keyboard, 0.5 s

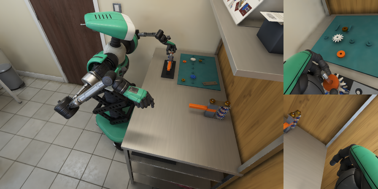R 12 562 473, 30 95 -8, 91 -31 -28, 39, tips 15 10 125, 16 84 126, 7 44 74, -10 40 66, -21 39 59. L 271 709 1213, 17 95 -28, -85 0 -53, 17, tips 17 -21 107, 18 -63 108, 6 -44 68, -10 -42 61, -21 -40 55. Base. Camera 815, -1 71 70, 100 1 0

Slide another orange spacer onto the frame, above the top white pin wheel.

L> f3 x3
